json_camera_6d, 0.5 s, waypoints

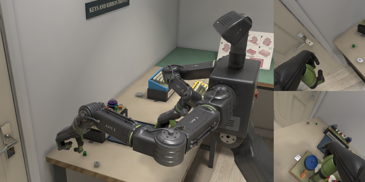R 129 206 1418, -2 93 37, -97 -11 22, 72, tips 15 -12 123, 15 106 124, 6 43 74, -10 40 66, -21 39 60. L -242 227 1160, 0 90 43, 92 17 -36, 8, tips 17 -30 107, 18 -64 108, 6 -43 74, -10 -40 66, -21 -39 60. Base. Camera 1687, 0 -91 -41
{"right": {"position": [0.129, 0.206, 1.418], "rotation": [-0.249, 0.355, -0.901, -0.968, -0.109, 0.225], "gripper": 0.072, "thumb": [0.015, -0.012, 0.123], "index": [0.015, 0.106, 0.124], "middle": [0.006, 0.043, 0.074], "ring": [-0.010, 0.040, 0.066], "little": [-0.021, 0.039, 0.060]}, "left": {"position": [-0.242, 0.227, 1.160], "rotation": [0.394, -0.392, 0.831, 0.919, 0.169, -0.356], "gripper": 0.008, "thumb": [0.017, -0.030, 0.107], "index": [0.018, -0.064, 0.108], "middle": [0.006, -0.043, 0.074], "ring": [-0.010, -0.040, 0.066], "little": [-0.021, -0.039, 0.060]}, "base": [0.000, 0.000, 0.000]}

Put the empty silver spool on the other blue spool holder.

{"right": {"position": [0.123, 0.179, 1.446], "rotation": [-0.320, 0.347, -0.881, -0.947, -0.137, 0.290], "gripper": 0.046, "thumb": [0.015, 0.008, 0.118], "index": [0.015, 0.091, 0.124], "middle": [0.006, 0.043, 0.074], "ring": [-0.010, 0.040, 0.066], "little": [-0.020, 0.039, 0.059]}, "left": {"position": [-0.242, 0.227, 1.160], "rotation": [0.394, -0.392, 0.831, 0.919, 0.169, -0.356], "gripper": 0.009, "thumb": [0.017, -0.030, 0.107], "index": [0.017, -0.065, 0.109], "middle": [0.006, -0.044, 0.073], "ring": [-0.010, -0.040, 0.065], "little": [-0.021, -0.039, 0.060]}, "base": [0.000, 0.000, 0.000]}
